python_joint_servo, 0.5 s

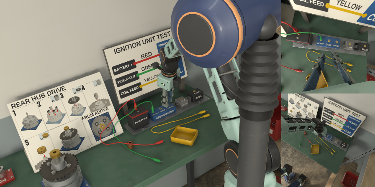R joints 13 35 -2 92 -1 33 -37, 637 -162 121, 32 -11 -94, 36 -90 23, 27. Torso joints 334. Base. Camera -386 524 861, 77 -41 -49, -53 -84 -12
arm.servo_j([0.229, 0.602, -0.029, 1.610, -0.016, 0.581, -0.651])
arm.gripper.move(0.027)
torso.move(0.334)
base.move(0.000, 0.000, 0.000)

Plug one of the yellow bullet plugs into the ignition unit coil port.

arm.servo_j([0.090, 0.762, -0.150, 1.357, -0.355, 0.978, -0.835])
